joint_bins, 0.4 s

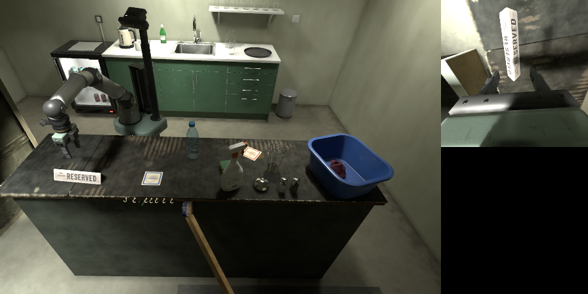R joints -15 39 19 55 -12 87 97, 614 253 178, 0 0 -100, -92 -39 0, 66. Torso joints 539. Base. Camera 1071 1230 934, -70 -33 -64, -46 89 4

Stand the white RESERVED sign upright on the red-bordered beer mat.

129 136 124 151 128 97 131 246 128 128 128 128
